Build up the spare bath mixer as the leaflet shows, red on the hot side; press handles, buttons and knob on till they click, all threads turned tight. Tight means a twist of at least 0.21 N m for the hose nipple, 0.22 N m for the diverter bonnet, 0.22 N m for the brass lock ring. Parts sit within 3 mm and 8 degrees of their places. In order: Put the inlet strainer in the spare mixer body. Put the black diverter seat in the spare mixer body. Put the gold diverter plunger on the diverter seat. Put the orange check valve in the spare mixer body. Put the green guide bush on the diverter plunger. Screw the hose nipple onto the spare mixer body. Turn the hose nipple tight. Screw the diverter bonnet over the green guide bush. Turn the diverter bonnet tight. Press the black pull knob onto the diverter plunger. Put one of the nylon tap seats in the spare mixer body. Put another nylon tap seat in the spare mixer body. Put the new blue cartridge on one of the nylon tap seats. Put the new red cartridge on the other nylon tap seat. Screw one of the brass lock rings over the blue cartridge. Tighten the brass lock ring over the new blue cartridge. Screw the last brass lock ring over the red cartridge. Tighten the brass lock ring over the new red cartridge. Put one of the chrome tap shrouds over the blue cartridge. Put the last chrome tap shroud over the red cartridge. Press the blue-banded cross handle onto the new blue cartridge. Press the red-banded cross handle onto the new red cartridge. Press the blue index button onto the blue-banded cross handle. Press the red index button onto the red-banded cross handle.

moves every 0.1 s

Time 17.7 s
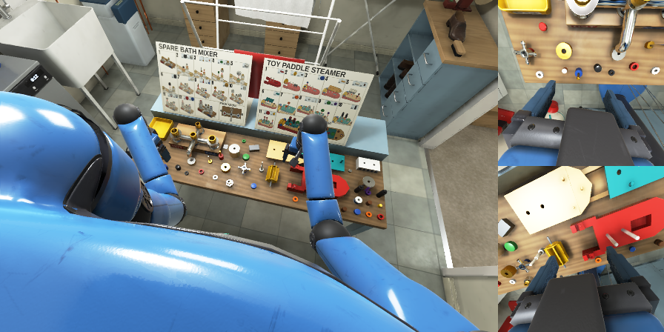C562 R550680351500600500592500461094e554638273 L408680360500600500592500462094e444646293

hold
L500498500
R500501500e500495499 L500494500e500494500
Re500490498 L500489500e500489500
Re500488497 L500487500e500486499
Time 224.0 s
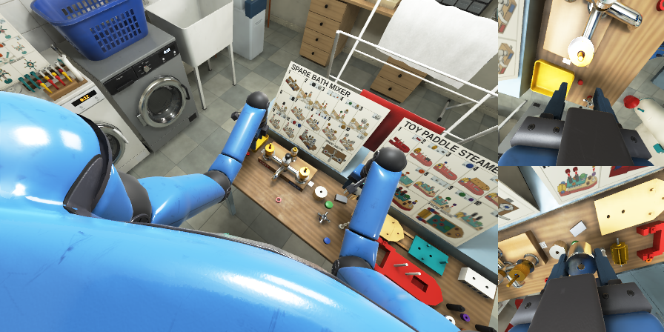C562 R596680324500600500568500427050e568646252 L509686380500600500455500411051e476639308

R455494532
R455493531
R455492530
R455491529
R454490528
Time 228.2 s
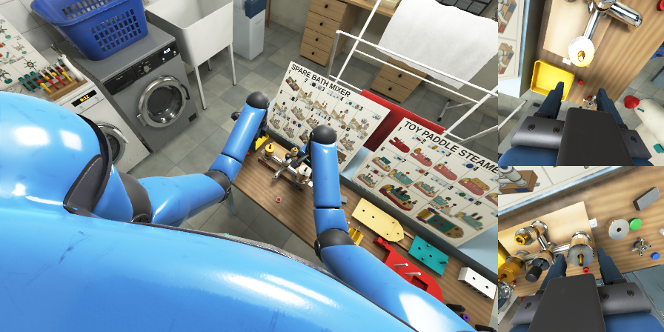C562 R559687347500600500569500427060e557641267 L509686380500600500455500411063e476639308

R490493483 L501498499
R489495479 L507493496
R488496476 L516487492500499500500
R486498468 L528481487500498500500
R485499459 L537478483500498500500
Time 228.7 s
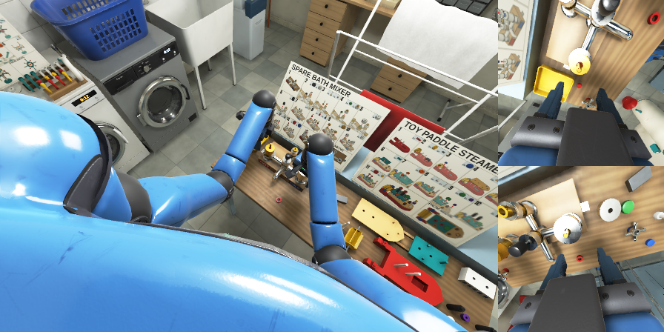C562 R552683333500600500569500427060e556646256 L516681377500600500456500410063e479638308

R486501454 L542482479500498500500
R490503451 L544489475500498500500
R496504450 L545495473500497500500
R501503450 L544498473500497500500
R507503451 L543500472500498499500
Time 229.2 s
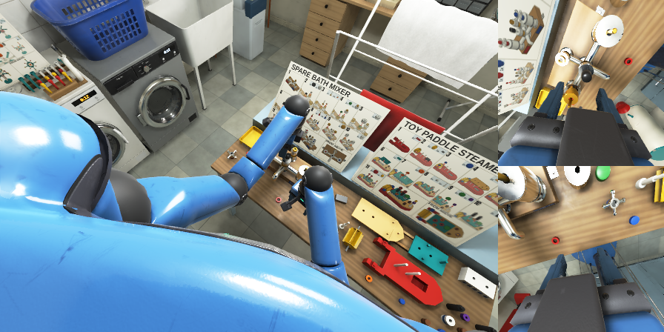C562 R548685307500600500569500427060e556651231 L540676364499600500461500408063e490636305

R512503453 L542501470500498499500
R517503454 L541504469499497500500
R522502455 L540507468500497500500
R525502458 L537512467500498499500
R526501463 L535517468500498499500
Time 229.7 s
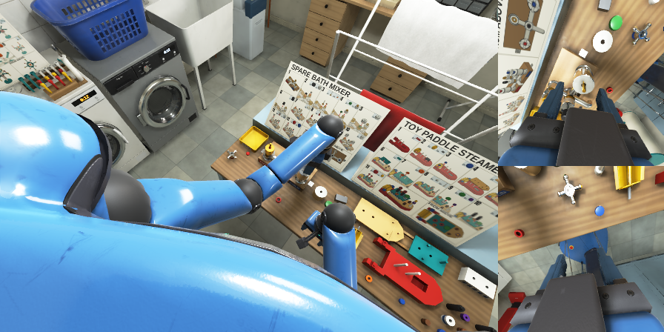C562 R557686284499600500569501427060e556648204 L561678348499600500465500406063e500634299

R522501472 L532524469500498500500
R516501482 L528530472500498500500
R508501492 L523535477500498499500
L517536482
L510531489
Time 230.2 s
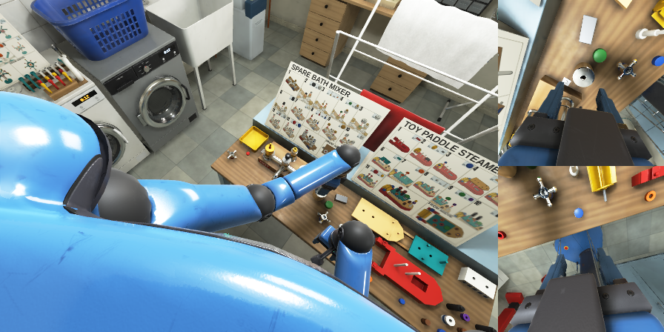C562 R566686273499600500569501427060e551646196 L577694333499600500468500405063e507631294

R500500500 L504523495
L501512499
hold
hold
L499500500500499500500
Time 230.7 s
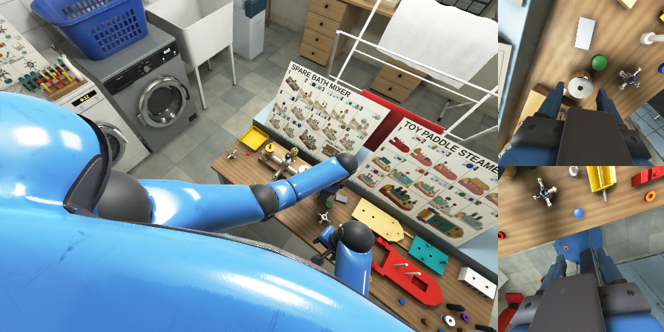C562 R566686273500600500569500427060e551646196 L579702331500600500468500405063e509630294

hold
hold
L500499500
hold
L500505500
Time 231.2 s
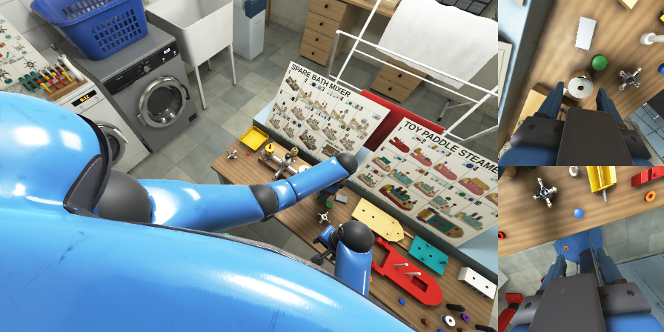C562 R566686273500600500569500427060e551646196 L578703331500600500469500405063e509630294

L500515501
L500520501
L500521500
L500516500
L500507500
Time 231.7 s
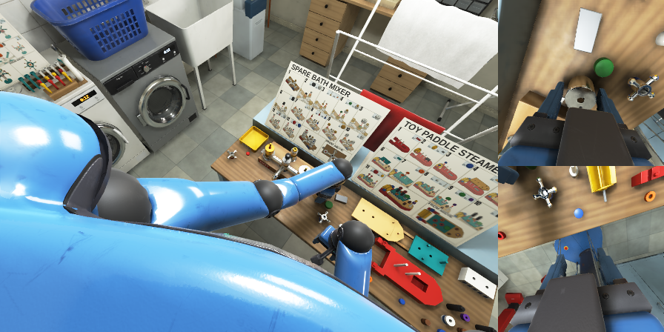C562 R566686273500600500569500427060e551646196 L578712331500600500469500405063e512627296

hold
hold
R500499500500500500496 L500500500500500500482
L500500500
R500500500
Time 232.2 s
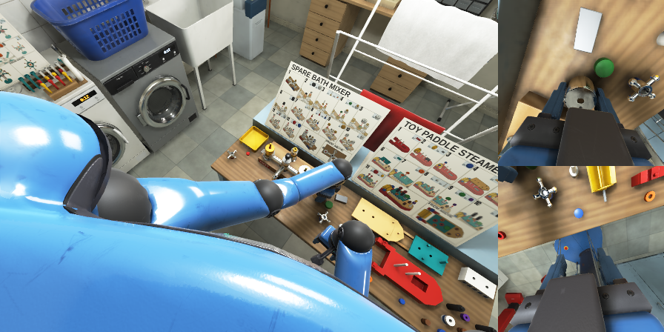C562 R566686273500600500569500427057e551646196 L578712331500600500469500405051e512627296

hold
hold
hold
R500500501500501500500 L500498500500500500493
R503504507500505500500 L500489500500500500504
R506509515500510500500 L499478501
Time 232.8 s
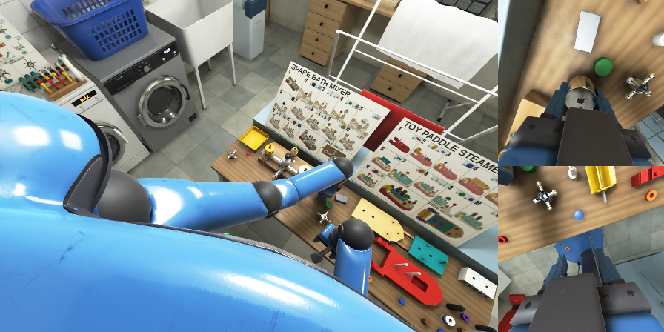C562 R567688275500600500564500424056e551646198 L579709331500600500469500405051e511628296

R510514525500515500500 L498467502
R513519533500520500500 L498459503
R515521537500523500500 L496456506499499500500
R515521538500523499500 L493455510499498500500
R514521537500523499500 L488457515500497501500
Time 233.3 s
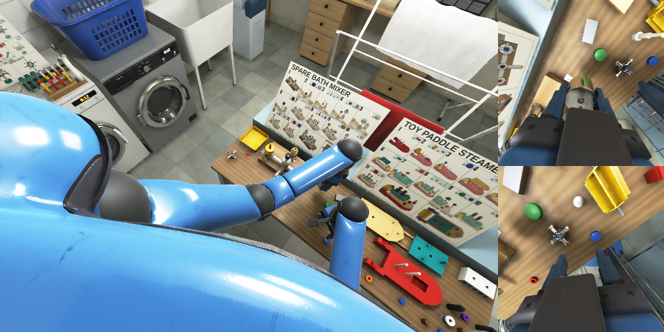C562 R573698292500600499534499406056e554650215 L577688334501600500471500404051e506631295

R514520534501521500500 L483460522500495501500
R511515526501516500500 L477467529499493500500
R507509518501511500500 L471475534499492500500
R503504509501506499500 L466485536500492501500
R500501502 L463493536501491501500
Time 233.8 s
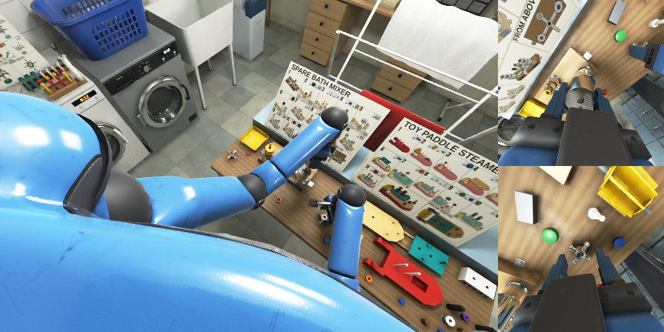C562 R578705304500600500507500400056e557651227 L561672352500600500485500401051e501631302

R499500499500500500500 L461497534500491500500
L460498532500491500500
R500499500 L459500531500491501500
L458501529500491501500
L457504527500491500500
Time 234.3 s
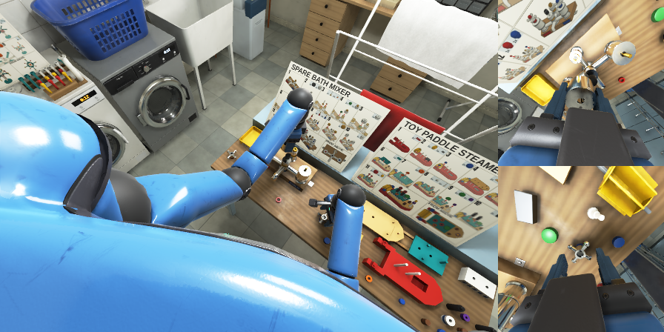C562 R578705305500600500507500400056e557651227 L538672369500600499502499400051e491634308

L458506524501491500500
L467506517501493500500
L477504510500496501500
L489502505500498501500
hold
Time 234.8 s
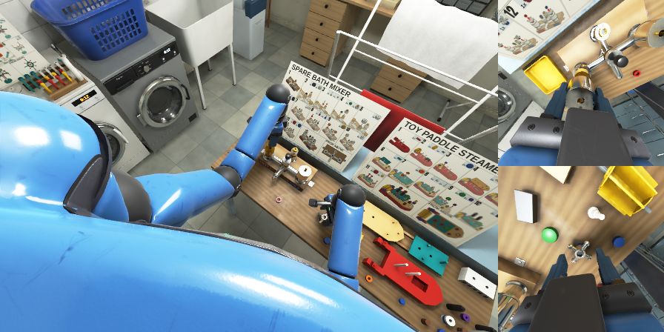C562 R578705305500600500507500400056e558651227 L525675376500600500512500401051e484635310

hold
hold
R499508501500499500500 L499502498
R499515502500498500500 L499505497
R499517501500498500500 L500506498
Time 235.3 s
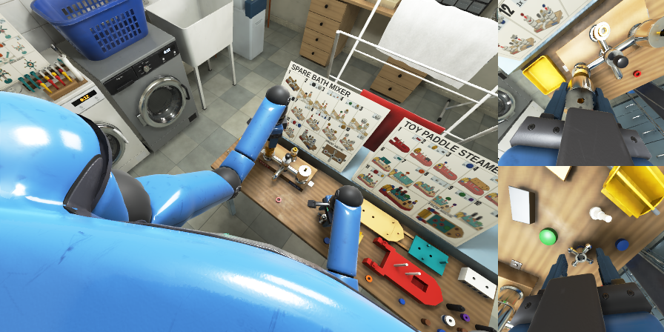C562 R578708305500600500508500400056e557651228 L524676376500600500512500401051e484636310

R500515500 L500507499
R500509500 L500511499
L500515500
L500517500
L499517500
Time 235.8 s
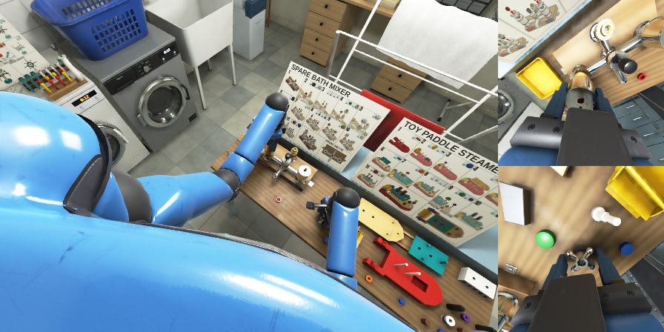C562 R578713305500600500509500400056e557651228 L524684376500600499512500401051e483637309

L500517500
L500517500
L500516499
L500515500
R500500500 L500511500
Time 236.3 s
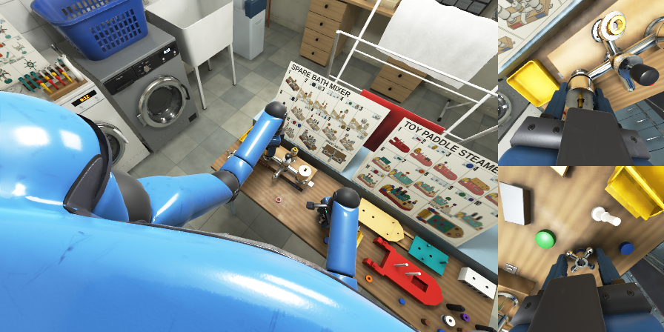C562 R578713305500600500509500400056e557651228 L524693376500600499512499401051e482637308

L500506500
L500503500
hold
hold
R500500500500500500475 L500499499500500500510
hold
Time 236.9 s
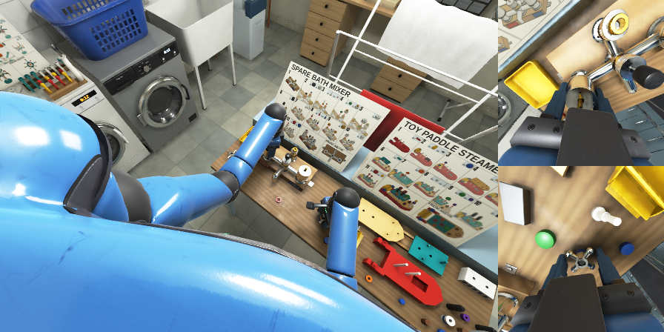C562 R578713305500600500509500400056e557651228 L525694375500600500512500401051e482637308

hold
hold
hold
hold
R500498500 L500499500
R502490504 L500491500
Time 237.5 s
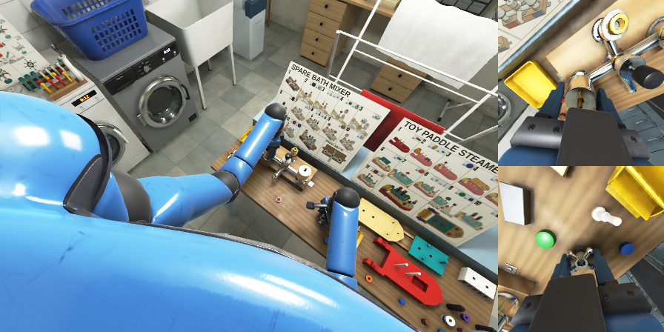C562 R578713305500600500509500400044e557651228 L525694375500600500512500401061e482637308

R505481509 L498481500
R509474519 L490472501
R511471529 L480470502500501500500
R510469536 L469485503500502500500
R507468538 L460504504500502500500
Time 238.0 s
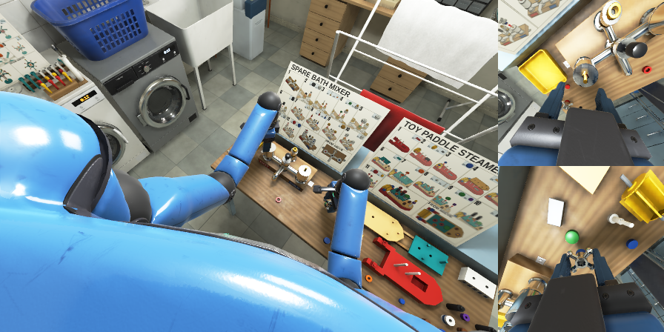C562 R582700316500600500509500400043e561650241 L518682376500600500511500401061e479639307

R501467539 L457517504499502500500
R494467538 L459524503499502500500
R486468535500499500500 L461528503500502500500
R480469530 L462528503
R479475522 L463528502501501501500
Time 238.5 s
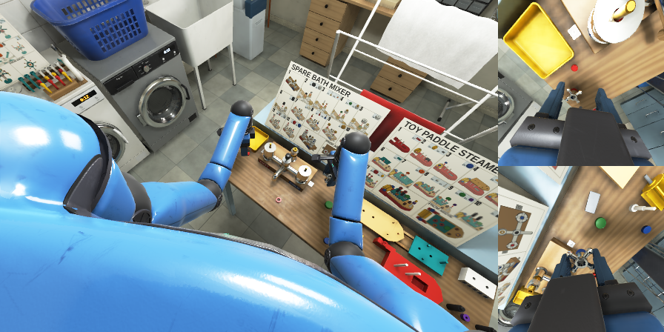C562 R578681337500600499510499401043e564643262 L494695378501600499507499400061e469643303

R480482516 L465526503501502501500
R481488512 L473520502
R480492510 L483513501500501500500
R479496508 L492506500
R478499507
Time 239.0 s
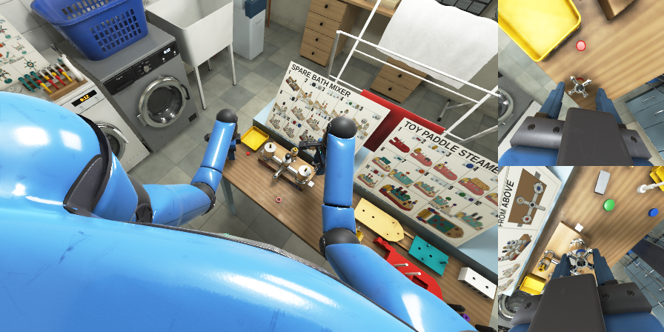C562 R568675344500600500510500400044e560640268 L481705379501600499504499400061e465644301

R479500507 L500500500
R482500505
R489500502
hold
hold
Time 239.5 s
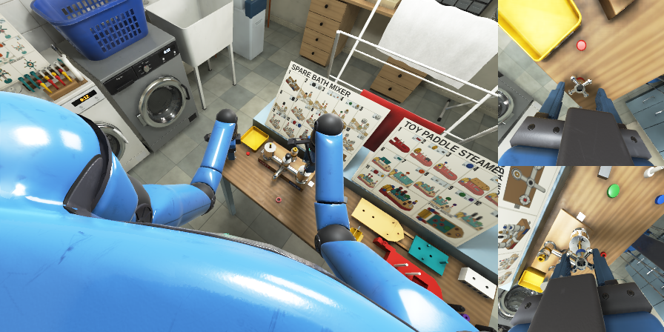C562 R559675347500600500510500400043e558639270 L481705379500600500504500400061e465644301

hold
hold
R500502501
R500505503
R500506502
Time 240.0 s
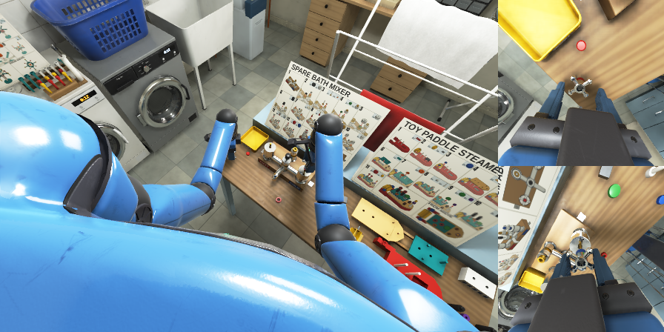C562 R559676347500600500510500400044e558639270 L481705379500600500504500400061e465644301

R500507500
R500512500
R501515500
R501513500501500500500
R500509500
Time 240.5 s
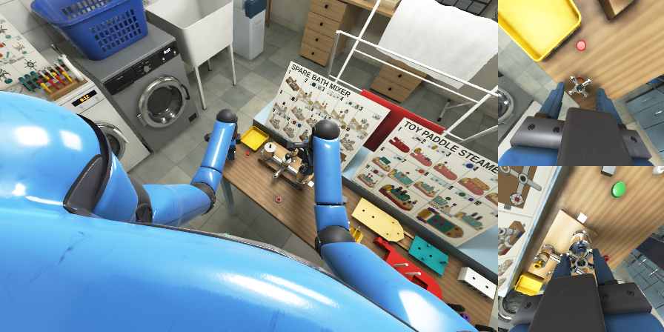C562 R559682347500600500510500400044e558640269 L481705379500600500504500400061e465644301

R500508500
R500511500
R500513500
R501514500
hold
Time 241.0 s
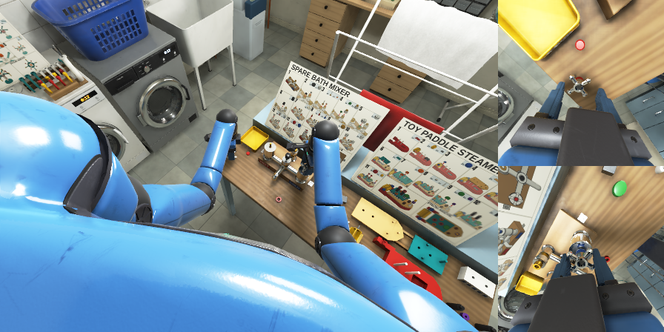C562 R559683349499600501510501400043e558640270 L481705380500600500504500400061e465644302

hold
R500510500
R500507500
R500506500
hold
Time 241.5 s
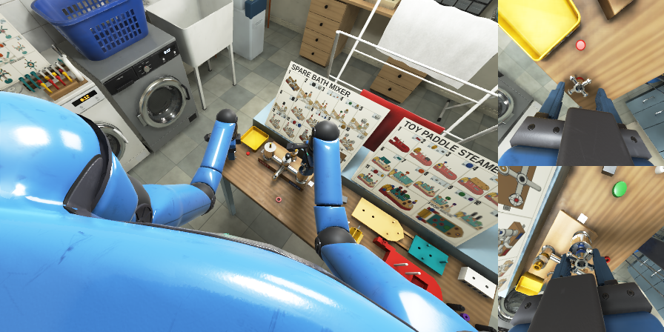C562 R559683348500600501509501400043e558640269 L481705379500600500504500400061e465644302

hold
R499502500
R499499500
hold
R499500500
hold
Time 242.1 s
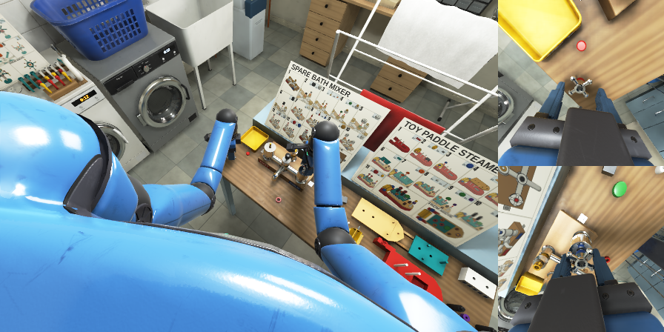C562 R559683347500600501510501400043e557640268 L481705379500600500504500400061e464644301

hold
L500500500
hold
R500501500499499500510 L500500500500500500495
hold
R500501500499500500500
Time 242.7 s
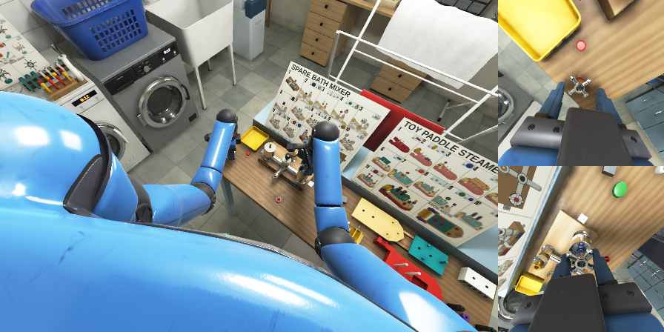C562 R559683347500600501510501400045e558640269 L481705379500600500504500400061e465644301

hold
hold
R500499500
R500498500 L500501500
R500493499 L499507500
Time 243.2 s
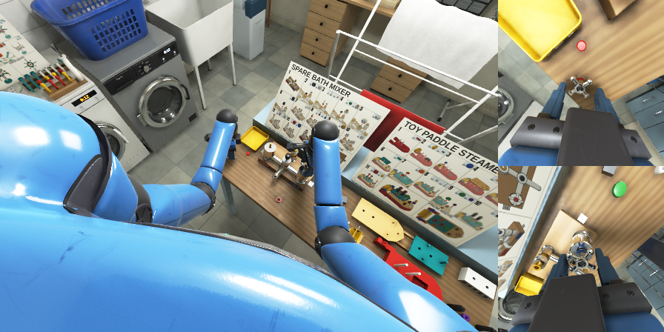C562 R559683347500600500510500400053e558640269 L481706379500600500504500400056e465644301

R500487499499500500500 L499514501500501500500
R501484499 L499517501
R504484499 L499516501
R511490496500499500500 L500509501
R517495493500498500500
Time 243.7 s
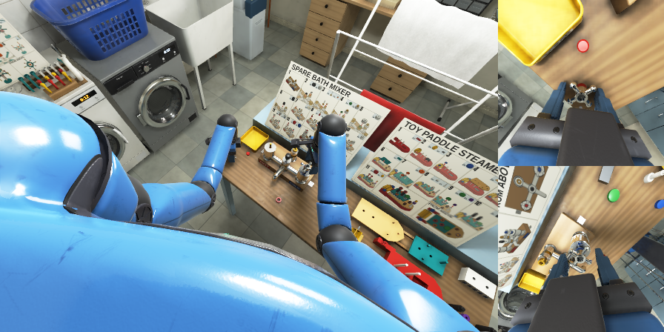C562 R563676346500600499511499401053e559640270 L481713380500600500504500400056e465644302

R522497490500498500500
R526497488500498500500
R534502484500497500500 L500500499
R541506479500496500500
R544507476500495500500
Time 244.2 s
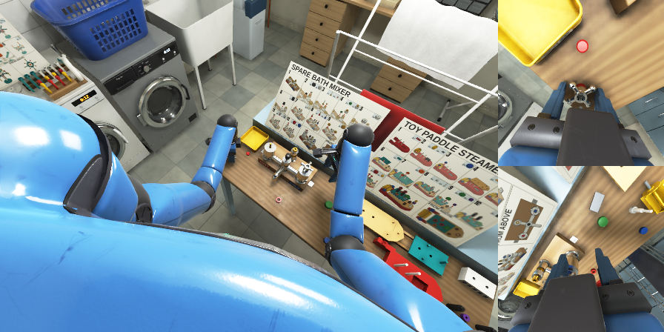C562 R579676339500600500516500401053e564642264 L481713380500600500504500400056e465644302

R544507473499495499500
R543507471499495499500
R541506469500495500500
R539505467500495500500
R538505465500495499500
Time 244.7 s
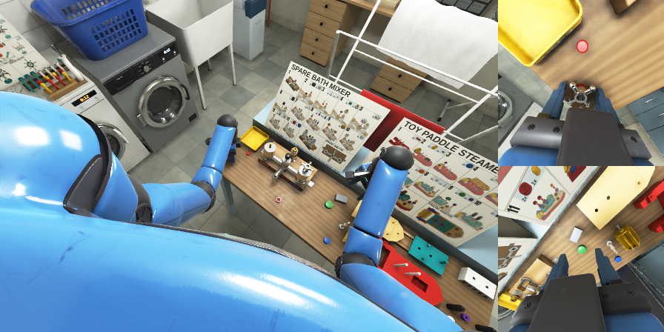C562 R604680320499600500527500404053e570646254 L481713380500600500504500400056e465644302

R536505462500495499500
R534504461499495499500
R531504459499494500500
R528505457500494500500
R526504455500495499500
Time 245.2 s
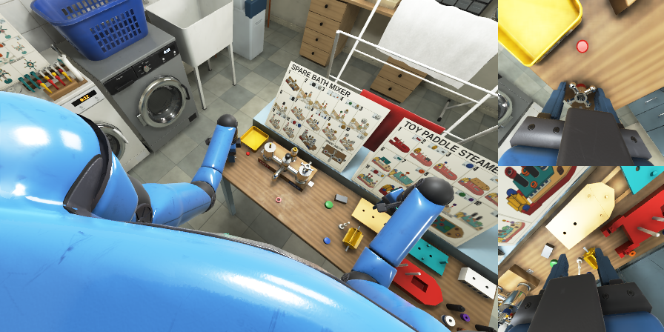C562 R621683300500600500536500407053e571648242 L481713380500600500504500400056e465644302

R523504454499495499500
R520504452499495500500
R518504451499495500500
R515504450499495499500
R512505450499495499500
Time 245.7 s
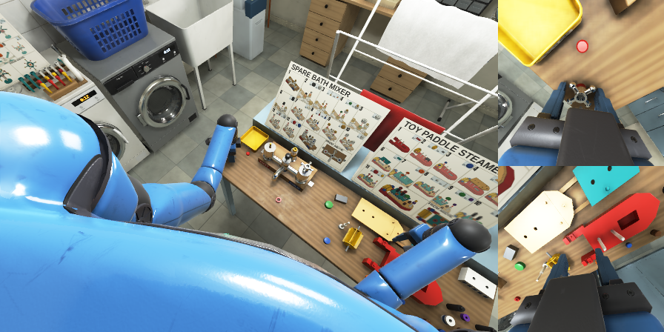C562 R632685271500600500546500411053e567650232 L481713380500600500504500400056e465644302

R510504449500495500500
R508504449500495500500
R506505449499495500500
R504508450499496500500
R502518454499496499500
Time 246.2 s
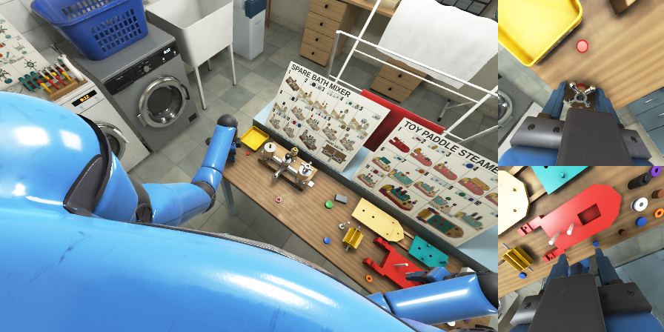C562 R636689243500600500554500416053e561651227 L481713380500600500504500400056e465644302

R500526462499497499500
R499527475499498500500
R500522487
R500512496
hold
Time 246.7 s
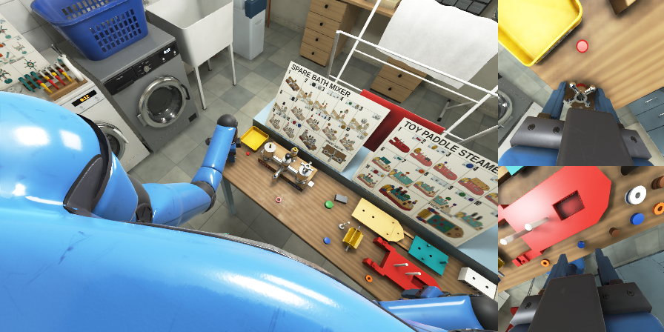C562 R636700233500600500556500417053e557651226 L481713380500600500504500400056e465644302

R500500500
hold
L500499500500500500475
hold
L500500500
hold
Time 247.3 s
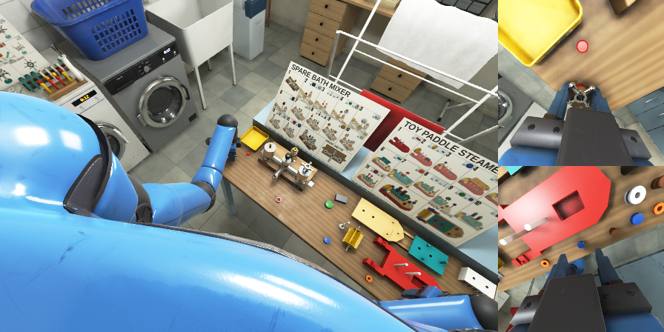C562 R636700233500600499556499417053e557651226 L481713380500600500504500400044e465644302

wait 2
L500499499
L503491499
L508481499
L517472499500499500500
L524465498
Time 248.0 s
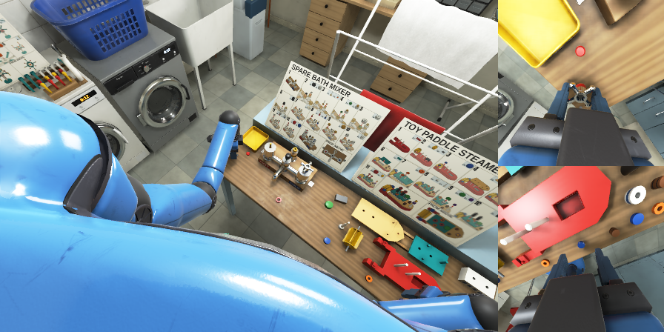C562 R636700233500600499556499417053e557651226 L485705379500600500504500400043e466644302

L529462498500499500500
L532463498500498500500
L533464497
L534464497499499500500
L535465497
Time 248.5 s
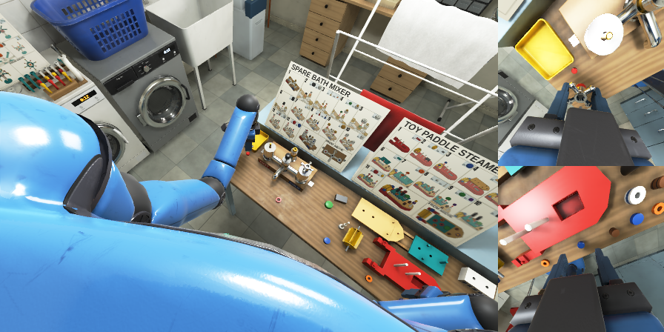C562 R636700233500600499556499417053e557651226 L502685378500600500507500400043e473641305

L536467497500498500500
L539473496
L540482496500498499500
L531496497
L518506499
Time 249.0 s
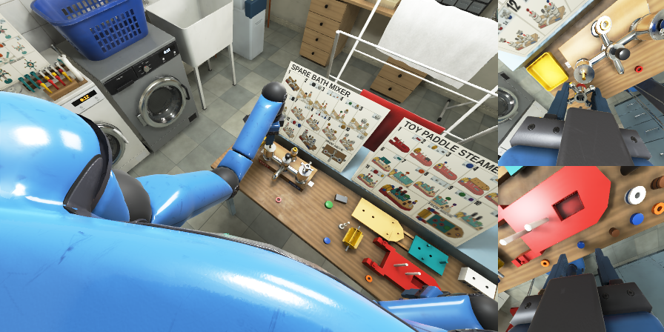C562 R636700233500600499556499417053e556651226 L522673376500600500510500400043e483636310

L507506499
L502502500500500500500
hold
hold
R501508499500497500478 L499501498
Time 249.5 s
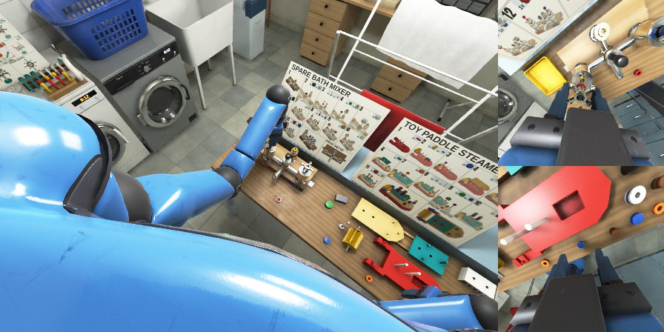C562 R636700233500600499556499417053e557651226 L525675376500600500510500400043e484636310

R501517499501495500500 L499504497
R500523500 L500506498
R500524500500499500500 L500507499
R500522500 L499512500
R500517500 L499516500
